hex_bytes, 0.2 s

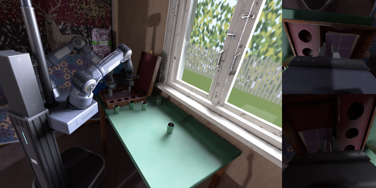R -83 601 1250, 0 100 0, 49 0 -87, 18. L -245 601 1159, 0 100 0, -49 0 87, 18. Base. Camera 669, 3 45 89, 100 -6 0

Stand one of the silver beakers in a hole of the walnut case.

8048007CD800800800D5C8047FB7CF800800800D69800800800
